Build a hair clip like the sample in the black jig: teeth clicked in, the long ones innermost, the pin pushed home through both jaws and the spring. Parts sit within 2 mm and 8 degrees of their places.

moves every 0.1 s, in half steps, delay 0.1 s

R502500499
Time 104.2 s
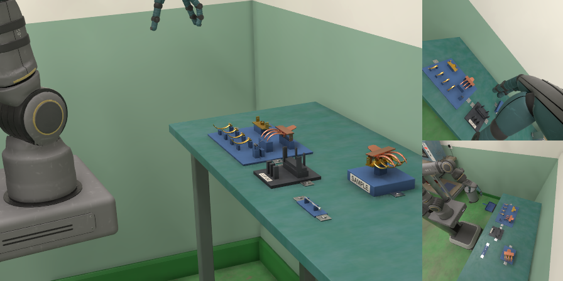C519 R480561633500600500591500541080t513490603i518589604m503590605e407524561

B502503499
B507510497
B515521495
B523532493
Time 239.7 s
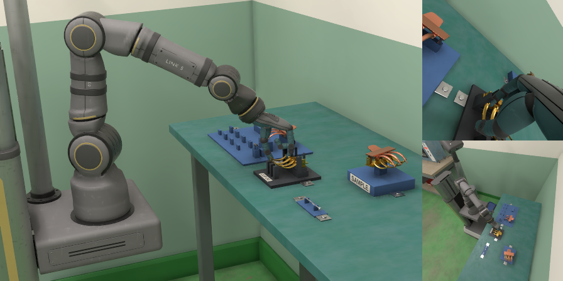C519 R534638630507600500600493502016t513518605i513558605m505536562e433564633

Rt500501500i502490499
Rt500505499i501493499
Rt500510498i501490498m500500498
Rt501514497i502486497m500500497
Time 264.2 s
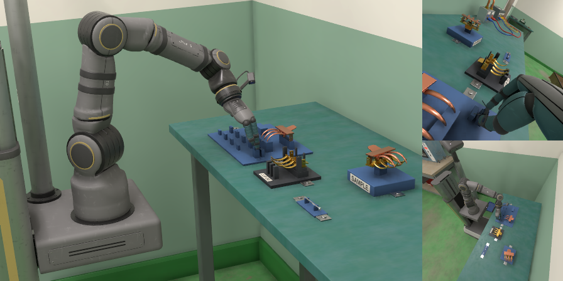C519 R522638654527596505524499403005t513527605i513552606m505537562e440565636

Rt500501500i501495499
Rt500503499i501493498m500500499
R502492498m500500497
R502478500t500504498i501493498
R508462491m500500497
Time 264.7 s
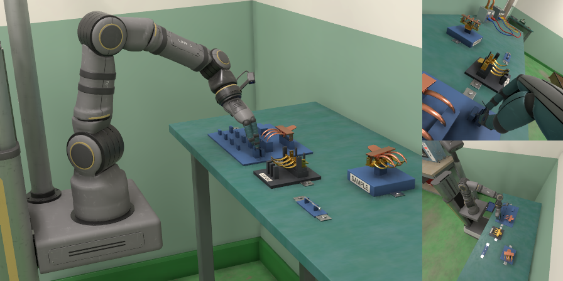C519 R522638654527596505524499403002t513528604i513549605m505537560e440564636

R519448477i500497499
R537452452500498500500t501504499m500500498
R556468427
R572486408
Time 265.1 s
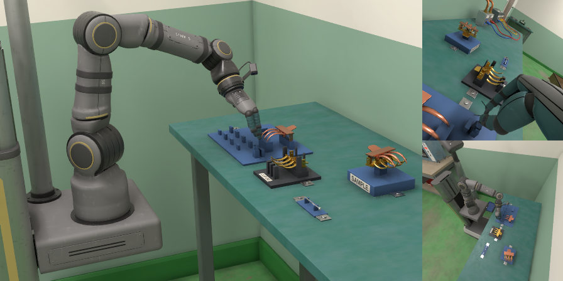C519 R525630649527596505524499403002t513528604i513549605m506537558e437564637

R580496399
R578500401
R570504409
R556510429498498498500
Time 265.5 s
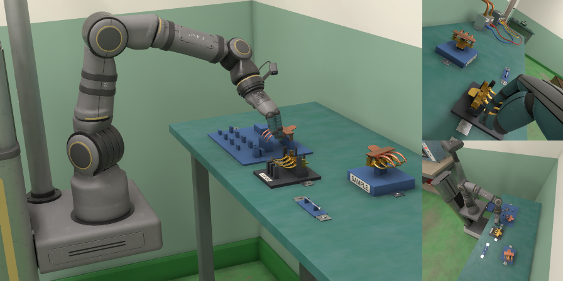C519 R536629635526596506524499403002t513528604i513549605m506537557e443565632

R537522452e532510469
R521526475e521508477
R508520489
hold
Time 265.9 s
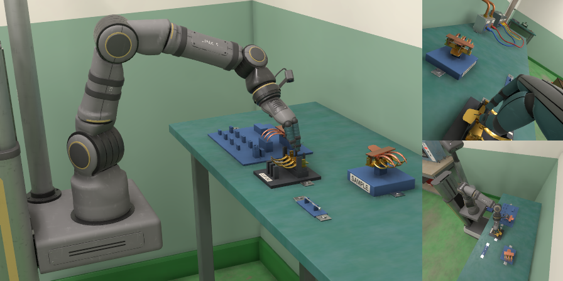C519 R543632625527596505525498403002t513528604i513549605m506537557e449567627

hold
hold
R502508500503500494500
R502518502506500491500
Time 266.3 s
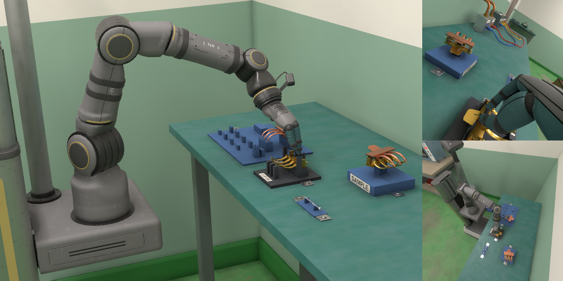C519 R543634625528596506525498403002t513528604i513549605m506537557e449567627

R500520502506500491500
R500516502
R500510500
hold
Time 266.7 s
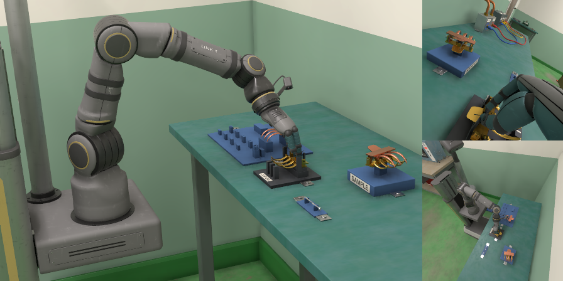C519 R543636625532595508525500403002t513529604i513549605m506537557e448567627

R502504500
Rt500502500
Rt500501500i500499500
Rt500499500i500501500
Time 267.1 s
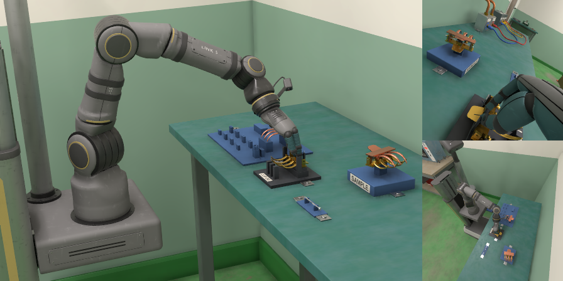C519 R543637625532594508525500403002t513528604i513549605m506537557e448567627

Rt500499500i500502500
Rt501498500i500502500
Rt501497500i500503500
Rt500496500
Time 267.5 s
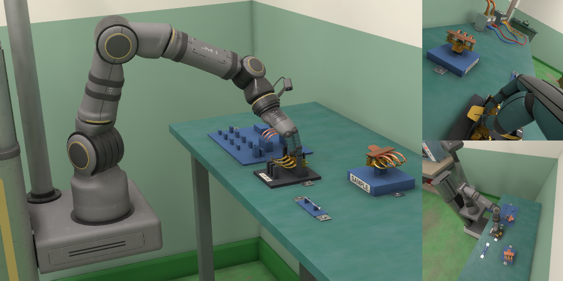C519 R543637625532594508525500403003t513528604i513551605m506537557e448567627

Rt500495500
hold
Rt501495501
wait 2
R502494500t502496501
R502486500
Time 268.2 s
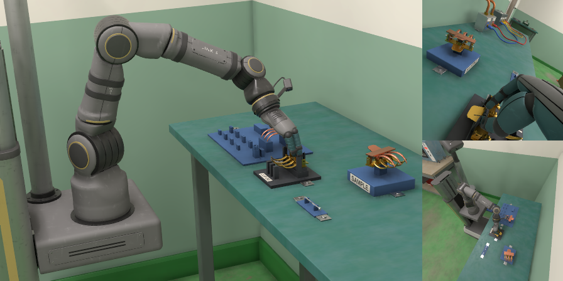C519 R543637625532595508525500403007t512525604i513553605m506537557e448567627

R502474500t503496501
R502462502t503494501i499504500m500500501
R500456512499498504500t503487500i499509500m500500502
R500458531497498507500t504481500i499514500
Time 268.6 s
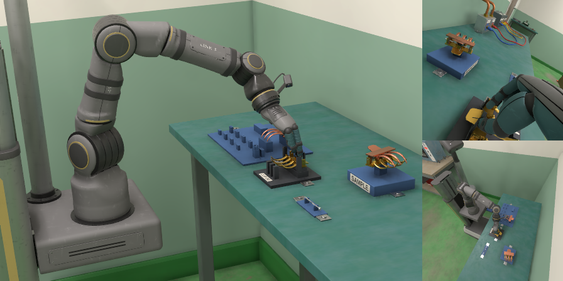C519 R543634625532595508525500403011t511522604i513554605m506537557e447566628

R498470563496496509500t502480499i500517500m500500502
R497482593496496509500t499484500i500518500m500500503
R496492619498496512500t498486499i500518499
R496496631498496512500i500513499
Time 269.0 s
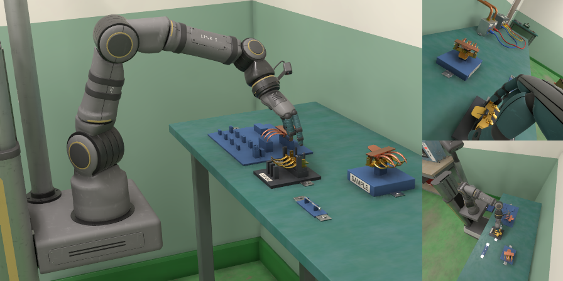C519 R543628634527596507527499404042t514500604i512573606m506537560e449567629

R495500637498496512500t499496500
R493500635496496509500e576536527
R495504623498496510500m500500501
R497510605498496510500
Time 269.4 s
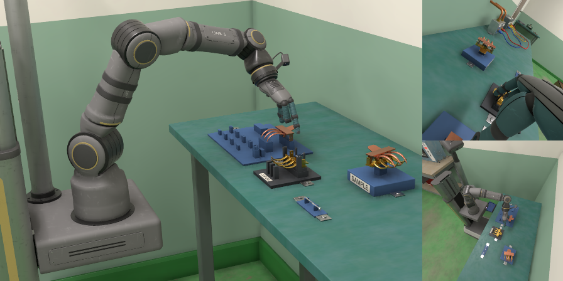C519 R542628658520598506530499404057t512492604i512586605m506537562e463573632

R498520575498496512500
R499526547498496512500
R500522520499496508500
hold
